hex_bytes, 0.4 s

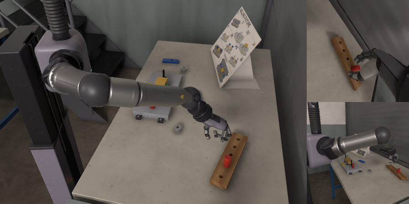R 189 704 705, 0 100 1, 99 0 -12, 33, tips 13 16 104, 20 62 105, 5 62 105, -8 34 55. Base. Camera 1700, -2 61 79, 100 4 0

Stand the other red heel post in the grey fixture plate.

67D9728CA8007E87C695E800800800800800800800800800800800800800800800
